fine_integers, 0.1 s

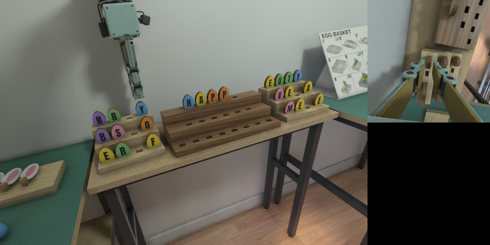R 993 208 984, 0 0 -100, -100 -6 0, 21. Base. Camera 370 234 1144, 86 -24 -44, -32 -94 -11
99293,20770,98383,22846,-21547,48,2076,0,0,0

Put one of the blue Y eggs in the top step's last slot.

99298,20780,98152,22855,-21559,34,2075,4,11,0
